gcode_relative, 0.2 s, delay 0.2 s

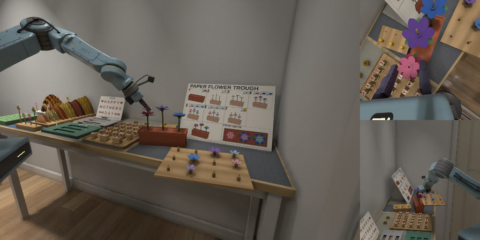R 640 140 948, 63 3 -77, 5 -100 1, 46. Camera 538 -556 1084, 33 91 -26, 94 -34 2

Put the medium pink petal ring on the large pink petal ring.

G91 G1 X-0.1 Y0.0 Z-2.1 A0.0 B0.0 C0.0 S45.9
